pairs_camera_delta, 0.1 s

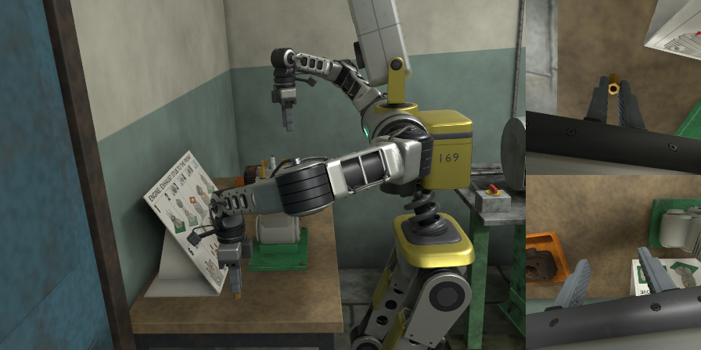R 80 -158 1511, 8 95 29, 11 28 -95, 60. L -62 259 1112, 8 95 29, 10 -30 95, 13. Base. Camera 616, -8 -95 -30

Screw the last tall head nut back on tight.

R: position x=+0 y=+0 z=+0 | L: position x=+6 y=-42 z=+2 rotation rx=-0.4 ry=-5.6 rz=-1.5 grip=-6 | base forward=+0 left=+0 turn_left=+0.0
